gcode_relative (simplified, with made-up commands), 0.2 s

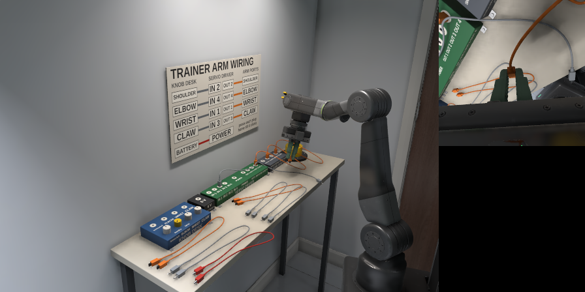R 423 -312 921, 15 27 -95, -86 -43 -26, 11. Base. Camera 247 1079 1463, 32 -89 -34, -94 -33 -1

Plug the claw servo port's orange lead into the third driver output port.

G91 G1 X9.5 Y1.9 Z9.8 A-6.1 B-3.5 C4.8 S0.0
